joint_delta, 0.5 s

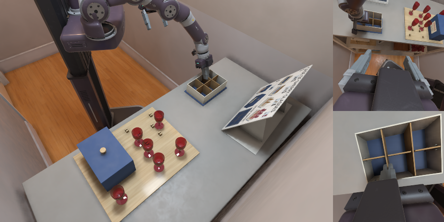R joints -12 76 34 32 -38 36 99, 583 -158 58, 21 -32 -92, -83 -56 0, 2. L joints -10 17 32 134 -59 -44 6, 317 9 301, 22 -65 -73, -90 -43 11, 94. Torso joints 882. Base. Camera 226 -984 845, 9 61 -79, 99 -13 1

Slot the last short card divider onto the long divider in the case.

R500501501500499499501514 L500499500501501500499500 B500500500
